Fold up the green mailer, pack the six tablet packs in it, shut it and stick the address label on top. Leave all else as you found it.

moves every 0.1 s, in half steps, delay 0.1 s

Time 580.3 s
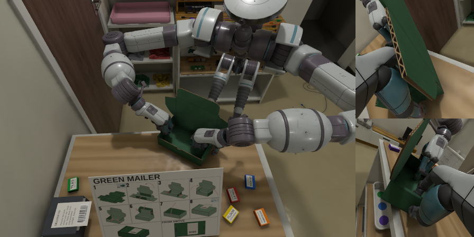C553 R490692380517598490584481450000t522550650i528573654m509556579e419659499 L533695360502600499593498463046t521487653i522397654m508446593e667626348

Ri505501500
Rt502501499i502501500
Rt501502499i501502500
Rt501497500i500504500m500500503
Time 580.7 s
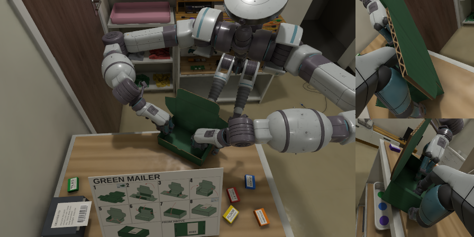C553 R490693380517598490585481451000t523546651i532575654m509556578e419659499 L533695360501600500593498463046t521487653i522397655m508446593e668626348

R502512496t501495500i500505500
Rt501495500i500503500m500500504
Rt500496500m500500504 Li500498500
Ri499501500m500500505
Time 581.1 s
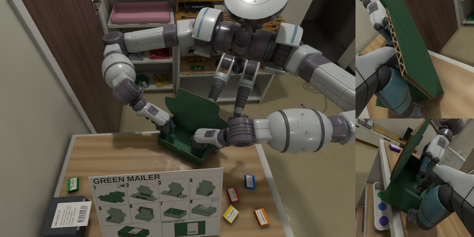C553 R490693380517598490585480451006t524541651i532579654m509555580e419659499 L533695360501600500593499463046t521487653i522396655m508446593e668626348

R500508497t498496501i495502500m500498508
R500504497t498494502i493504501m499498511 Li500498500
R500500497m499501515e499492496
R500498497t499495501i496503500m499502514
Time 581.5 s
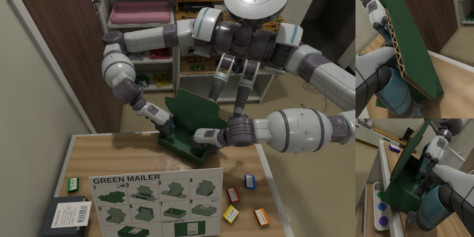C553 R490692380517598490585480451012t522535653i526583655m509553589e419659499 L533695360501600500593499463046t521487653i522397655m508446593e667626348

R500496497t499496501i497502500m499502511
R502494496t499499501i498500500m500503508 Li500498500
R502490496t500497500i499502500m500503506
R502488496t500498500m500502505
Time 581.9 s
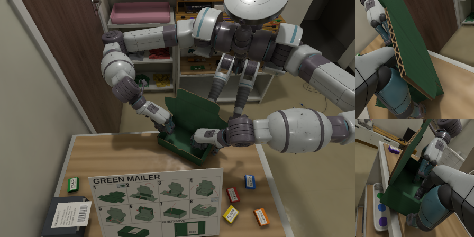C553 R490689379517598490585481451017t522532654i523584655m508556600e419658498 L533695360501600500593499463046t521487653i522396654m508446593e667626348

R500490497m500498498
Rm500497495
R499502498t500499500m500497495
Rm500499497
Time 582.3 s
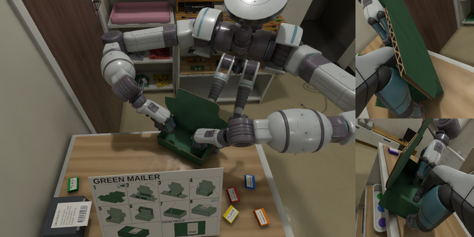C553 R491688379517598490585481451019t521530653i523585655m508554597e419657497 L533695360501600500593499462046t521487653i522396654m508446593e667626348

Rm500500497
Li499499501
hold
R499504498m500501498
hold
R497504497
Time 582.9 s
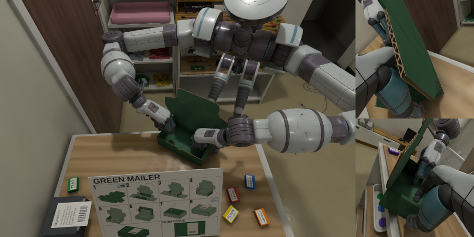C553 R491688379517598490585481451020t521530653i523586655m508555593e419657498 L533695360501600500593499462046t521487653i521397655m508446593e667626348

Li500498500
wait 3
R499504498 L500516497e487500497
L500512497i500498500e492516496
L500506497e496528495
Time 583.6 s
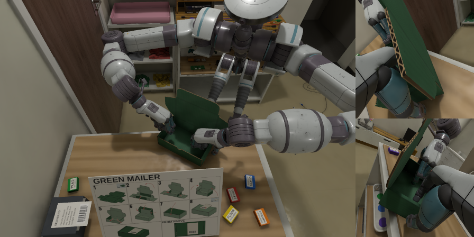C553 R491688379517598490585481451020t521530653i523586655m508555593e419656498 L533695360502600500593498462046t521487653i521396655m508446593e667628348

Re501492502 L500500500e495526497
R499502498e503484503 L500490500e494516499
Re503478503 L500480500e496508501
Re504482502 L500474500i500501500e498508501
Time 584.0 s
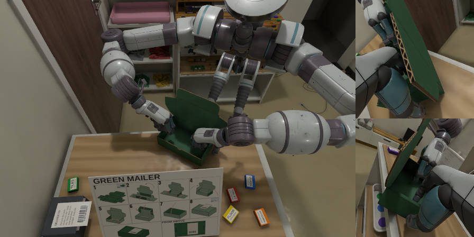C553 R490688379517598490585481451020t521530653i523586655m508555593e419654498 L533693360504600499593496462047t521487653i521395655m508446593e667632348

Re505480503 L500470500i500502500e498504504
Re505476503 L500466500e499498506
Re505474503 L500466500e499496506
R501504502e505474503 L500464500e499496506
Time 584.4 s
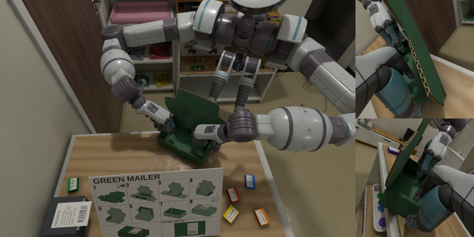C553 R490689379517598491585481451020t521530653i523586655m508555593e420650499 L534686360504600499593496462046t521487653i521397655m508446593e667632349

Re505470503 L500460500e498490507
Re505470503 L500460500e498488507
Re505470503 L500456500e498484507
Re505470503 L500454500e498484507
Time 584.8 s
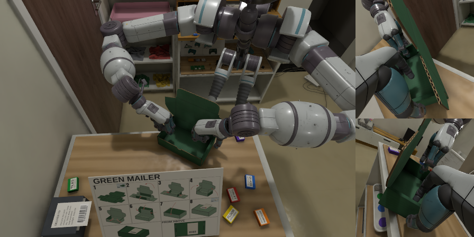C553 R490689379517598490585481451020t521530653i523586655m508555593e421644500 L533678360504600499593496462046t521487653i521397655m508446593e667630350

Re506470501 L500454500e498482507
Re506470501 L500452500e497482505
Re506472501 L500450500e497482505
Re506474501 L500450500e495482507
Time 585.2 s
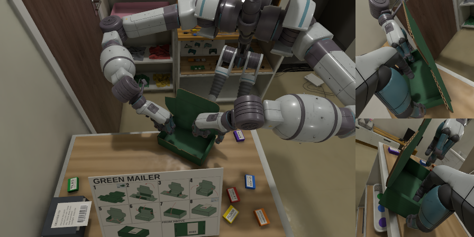C553 R491689379517598491585481451020t521530653i523586655m508555593e422638500 L534668360504600499593496462046t521487653i521397655m508446593e666626351

Re506472501 L500450500e495478507
Re506470501 L499452498e495476507
Re506470501 L500456500e495476507
Re507470499 L500458500e496476508
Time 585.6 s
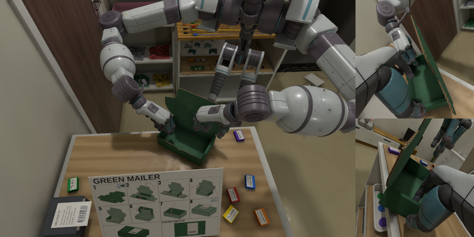C553 R490689379517598490585481451020t521530653i523586655m508555593e424632500 L533658360504600499593496462046t521487653i521397655m508446593e665621353

Re507468499 L500458500e496474508
Re507468499 L500456500e496472508
Re507468499 L500458500e496474508
Re509470498 L500460500e496476511
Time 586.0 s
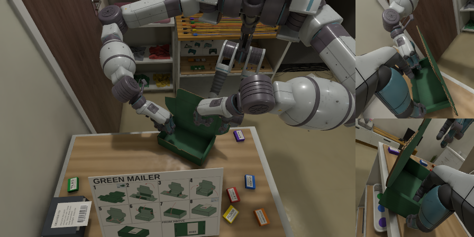C553 R490689379517598491585481451020t521530653i523586655m508555593e425626500 L533649360504600499593496462046t521487653i521397655m508446593e665616354

Re509466498 L500464500e496474511
Re509468498 L500466500e497474513
R501500502e509474498 L500470500e496480511
Re507478499 L500472500e495486509
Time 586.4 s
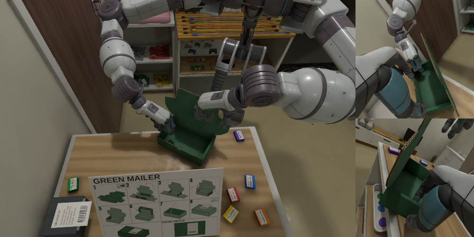C553 R491689379517598491585481451020t521530653i523586655m508555593e427620499 L533642360504600499593496462046t521487653i521397655m508446593e664611357

R500498500e506482498 L500478500e496492508
Re504484499 L500480500e496496508
L500484500e495500507
R500498500 L500488500e495504507
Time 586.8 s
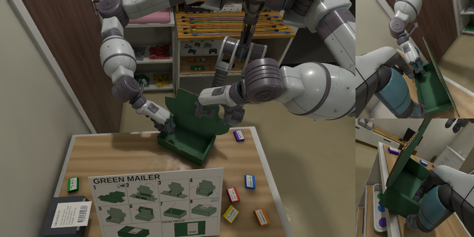C553 R490689379517598490585481451020t521530653i523586655m508555593e428617499 L533638360504600499593496462046t521487653i521397655m508446593e663610358

R500498500 L500494500e495510507
L500498500e494512505
Le495510504
hold
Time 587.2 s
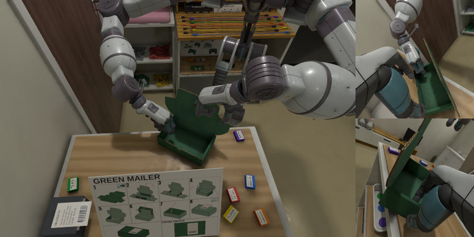C553 R491689379517598491585481451020t521530653i523586655m508555593e428616499 L534638360504600499593496462046t521487653i521397655m508446593e662613359

hold
hold
R501502502504500507500t500501500i500499500 L532500489500496500500t500499500
R504506505508500516500t500505500i500496500 L565502475500490500500t500495500i500504500
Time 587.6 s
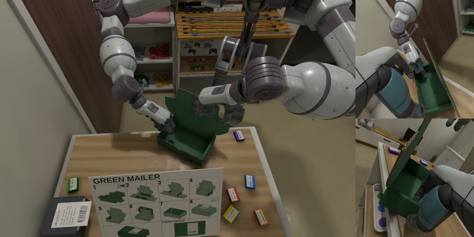C553 R490689379515598491585482450020t521530653i523585655m508555593e428615499 L535638359504600499593496463046t521487653i521397655m508446593e663613360

R507508505512500521500i500495500 L587504467498480501500t500492500i500508500
R508506504511500520500t500503499i500496499 L588504469500474503500t500490500i500510500
R503504503506500513500t501511497i502488497m500500498 L586506473500472503500t500489500i501510500
R500500503t500502500i500497500m500500501 L584508480500472503500t500490500i500505500e600488537
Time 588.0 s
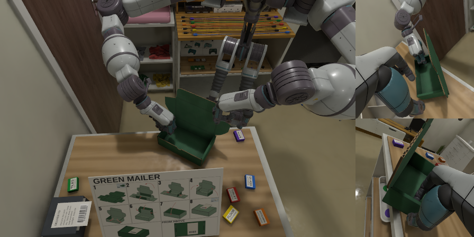C553 R491691380503600498586496450009t522537652i524578654m508555592e428613495 L552639353503600499598497478030t521477653i522407655m508446593e682613365

R498494501t500501501i500499501m500500501 L583516494500472500500t500498500i500505500
R502490499502502499500t499499502i499500502 L585520505500470500500t500498500i500505500
R509490498500512500500t499503500i500497500 L582526521500470503500i500503500
R519496498500524500500t500505500i501494500 L578532532500472503500t501489498i501511498m500500497
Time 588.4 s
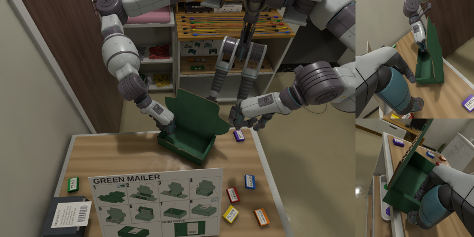C553 R491689380503600498585497447006t521539653i524575655m508555593e428612495 L569643353502600500600498499023t521472653i522412655m508446593e702611375

R524500501500530500500t500506500i501494500 L573534538500472503500t500499500i500501500m501500500
R524500501500532500500t501500500 L566532539498474501500t501496499i501505499m501500500
R524500501500532500500t500498500i501494500e496488508 L543522527500482500500t500504501i500496501m500500502
R525500502500532500500t501504499i501495499 Lt500502501
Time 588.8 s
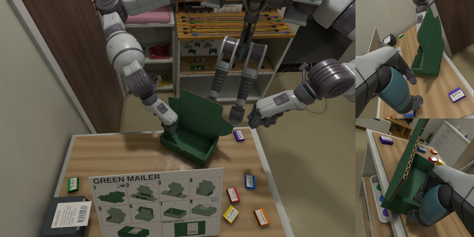C553 R497689381502600498570497428001t521540653i525568656m508555593e427611497 L582649361500600499599500516018t522469653i523416655m509446593e718608386

R527500504500532500500t501516496i502487495m500500497
R528502508500532500500t503526491i504479490m500499496 Li499499500
R527498511498532501500t504529489i505475487
R527498514497532500500i503475488m500500496
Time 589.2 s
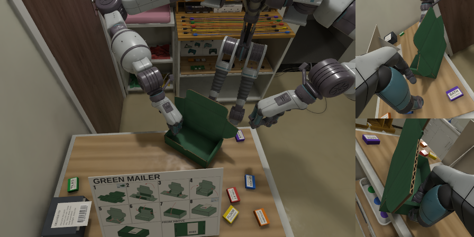C553 R501689382502600498554497416000t522544653i528567655m508554590e427611499 L581649360501600500599500516020t521470654i522414655m509446593e718608386

R528498516498532501500i501474488m500500496
R529500513500532500500i505474488m500500496
R530500509500532500500m500500496
R529502507500532500500
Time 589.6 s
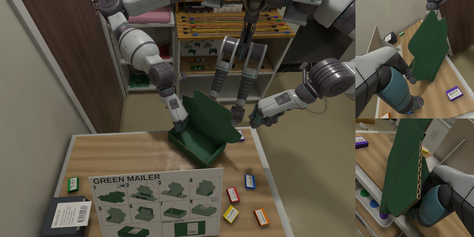C553 R507689384501600497534497406000t519544652i525567654m508554584e428616500 L581649360500600500599500516020t521470654i522414655m509446593e718608386

R530500509498532501500t507526490m500500496e508526488
R532500507498532501500
R531498506498532501500m500501497
R531498503500532500500
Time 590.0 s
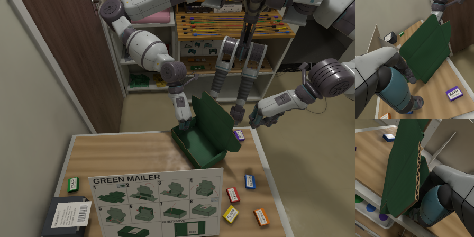C553 R513689386501600496513496401000t519544652i525567654m508554580e430621497 L581649360500600500599500516020t521470654i522414655m509446593e718608386

R531500500501532502500
R531502500501532502500
R533500499500532503500
R532500497500532503500
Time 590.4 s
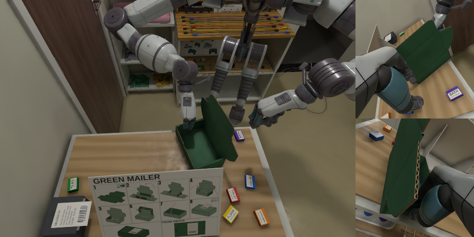C553 R519689386500600496490496401000t519544652i525567654m508555580e434629491 L581649360501600500599500516020t521470654i522414655m509446593e718608386

R532500497501532502500e530536452
R532502495501532502500t508527490i505475488m500501499e532534451
R531500493501532502500e535536448
R532504492501532502500e538540445
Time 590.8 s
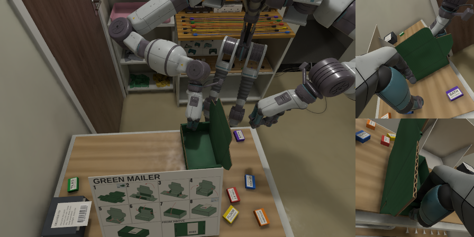C553 R525689385499600496469496405000t519544653i525567654m508556579e441636482 L581649360501600500599499516020t521470654i522414655m509446593e718608386

R531502490501532502500
R530500489500530503500
R528500487501530502500
R527502488501530502500
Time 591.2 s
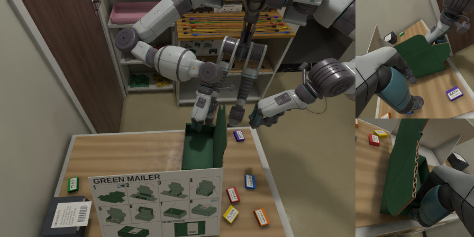C553 R531689383499600496449496414000t519544653i525567654m508556579e449644472 L581649360501600500599499516020t521470654i522414655m509446593e718608386

R518500490501520502500
hold
hold
hold
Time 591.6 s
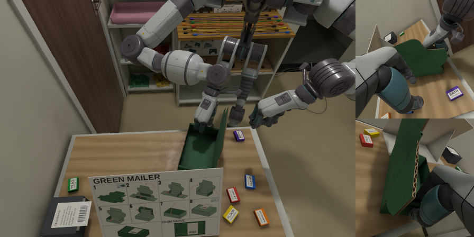C553 R533689381498600497442496419000t519544653i525567654m508556579e453647468 L581649360501600500599500516020t521470654i522414655m509446593e718608386

hold
Rt509527490i505475489
R501500502
hold
R501500502
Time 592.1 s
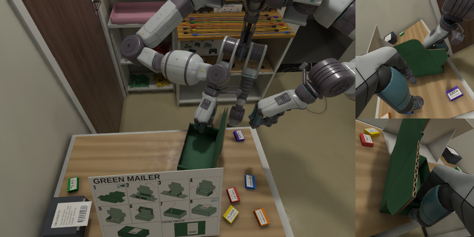C553 R533689382498600497442496419000t520544653i525567655m508556579e453647468 L581649360500600500599500516020t521470654i522414655m509446593e718608386

hold
hold
R500504500
R500506500t507521493i504481492
R500506500t502507498i501493498
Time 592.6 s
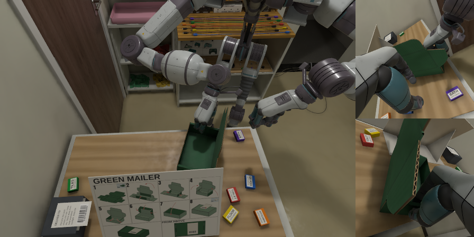C553 R533690382498600497442496419000t520544653i525567655m508556579e453648468 L581649360501600500599500516020t521470654i522414655m509446593e718608386

Rt500499500i499500500
Ri498501500
Rt500499500
Ri500501500
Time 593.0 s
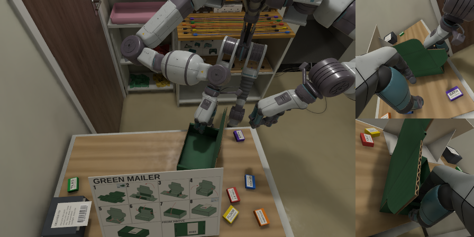C553 R533690382498600497442496419000t519542653i524569655m508556579e453648468 L581649360501600500599500516020t521470654i522414655m509446593e718608386

Rt501498500i500503500
Rt501493500i499509499m500498503
Rt502489500i498514499m500499504
Rt501489500i498514499m500499509
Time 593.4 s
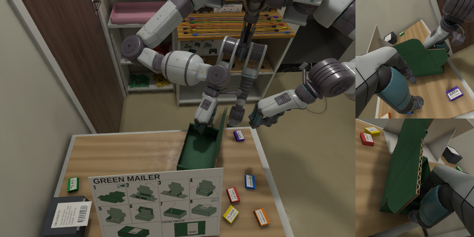C553 R533690382498600497442497419007t520538653i524575654m508555580e453648468 L581649360501600500599500516020t521470654i522414655m509446593e718608386

Ri499509500m500501506
Rt500498500m500500504
R500496500m500500503
R500472500m500500503e495486488
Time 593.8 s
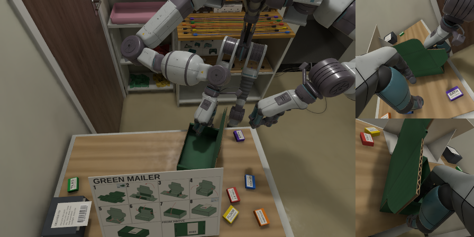C553 R533690382498600497442497419021t521529653i523587654m508555587e453648468 L581649360500600500599500516020t521470654i522414655m509446593e718608386

R500444500500498500500t501502500m500500505e492474481
R499432498500488500500t501503500i500497500e483464488
R499440498502476499500e474460503
R492454494502468496500t500499500i500500501e464456519
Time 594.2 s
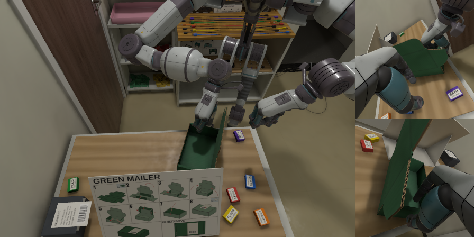C553 R533680381498600497446496416018t521532653i523585654m509555593e450641466 L581649360500600500599500516020t521470654i522414655m509446593e718608386

R483468488503462495500t500506499i500496499m500500499 L496500508
R475484482503460495500t500500501i499500500m500500501 L482494535
R468494477503460495500t500502500i500496500m500499500 L464488566
R465502477502460493500t501508498i502490498m500500497 L452484586e468510474
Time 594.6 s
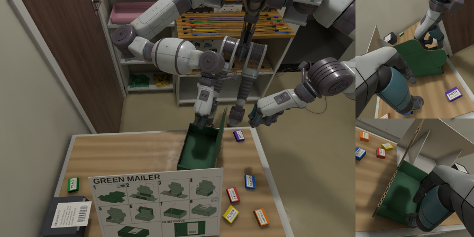C553 R530674379501600499469499405015t522534653i523584654m509554593e443633472 L579649365500600500599500516020t521470654i522414655m509446593e716609385

R465504477502460493500t500499500i500501500m500501500 L450484590
R467504475501460494500i499503501m500500501 L449486583500494500500
R467504473501460494500m500500502 L447488574498486501500
R469504471502460493500e478466523 L443494557498476501500
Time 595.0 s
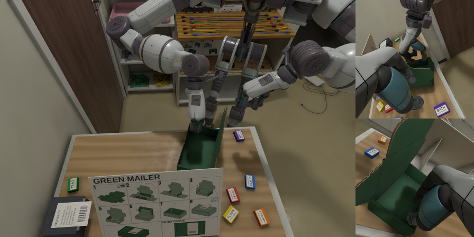C553 R524675374503600501496502400014t522534653i523583655m509554593e437627479 L570646382500600499598500519020t521470654i522414655m509446593e706613378

R470504470501460492500e481468515 L438496544500468503500
R472504469501460492500e487472506 L433500529498462504500
R473508468502460493500 L428502520497460503500
R476506465501460494500 L426506514496460501500
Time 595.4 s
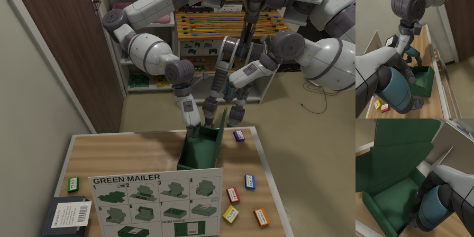C553 R518676369506600504524503403015t521533653i523583655m509554593e435622480 L557645390498600499591502540020t521470654i522414655m509446593e688621370

R478506464501460494500 L427512509496462501500e378534468
R481508464502460493500 L433524501496462501500e390536479
R482504463503460495500 L441536494497462503500e404540491
R485508466502460496500 L455554486497460503500e426548501
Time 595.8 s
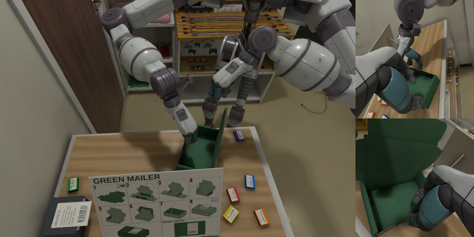C553 R514676362508599508550503414015t521533653i523583655m509554593e436620475 L543648391498600497577504563020t521470654i522414655m509446593e665628365

R485504463502460496500 L467562478496460501500
R484504464502460496500 L477566472496460501500
R485506463502460496500 L481570474496462501500
R484506464502460496500 L483570473496462501500
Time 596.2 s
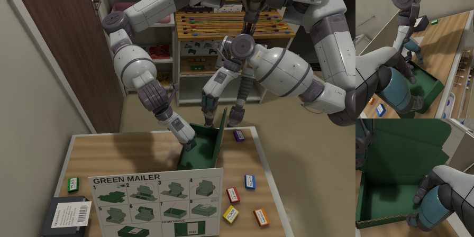C553 R511678355508599511572502431015t521533653i523583655m509554593e440621466 L536660387497600495557506582020t521470654i522414655m509446593e656638368

R485506463502460496500 L482570476496462501500e461546519
R484506464502460496500 L489574483496460501500e464546522
R486506465503462497500 L495572491496464501500e469546525
R491502476502476499500 L500548497496476501500e482532520
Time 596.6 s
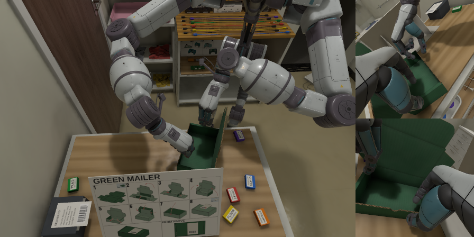C553 R508679348508599514589500454015t521533653i523583655m509554593e448623454 L533673383497600493533508594020t521470654i522414655m509446593e649647372

L502522499497490500500
hold
hold
hold
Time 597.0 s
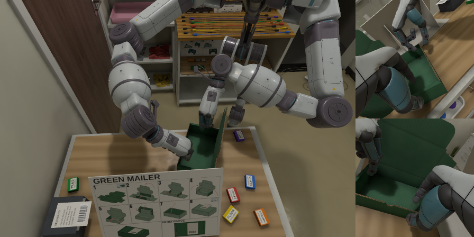C553 R507679346507599516592500460015t521533653i523583655m509554593e449623452 L533678383498600491526509596020t521470654i522414655m509446593e648649373

hold
hold
L502500499
L502500499
